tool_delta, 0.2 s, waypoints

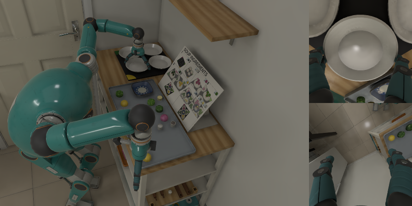R 1 727 455, 0 100 0, 10 0 100, 126, tips 0 -75 146, 12 74 147, -12 74 147. L -45 995 1394, 0 100 1, 92 0 -39, 126, tips 0 87 138, 12 -86 139, -12 -86 139. Base. Camera 1039, 5 69 72, 100 -7 0

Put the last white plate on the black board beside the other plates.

R500500500500500500500 L500500509499499500500t500494503i500505502m500504502 B500500500
